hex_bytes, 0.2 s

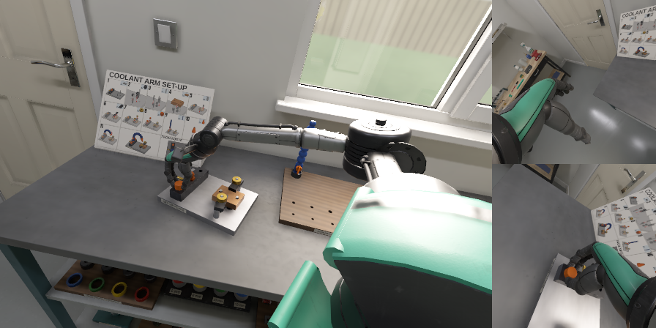R -137 418 514, 1 100 0, -87 1 50, 17, tips 16 29 124, 24 61 126, 7 61 125, -9 41 58, -21 40 52. L -357 -1 225, 0 100 0, 80 0 -60, 96, tips 15 12 123, 21 -106 124, 4 -106 125, -13 -107 122, -28 -104 102. Base. Head -53 26. Camera 487, 8 53 84, 99 -14 0

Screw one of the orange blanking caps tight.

7F0800800803800C0DF8A8008008008008008007F780C7FF7F48087FC7FA80F7EB800800800800800800000800800800800800800800800800800800800800800800800800800800800
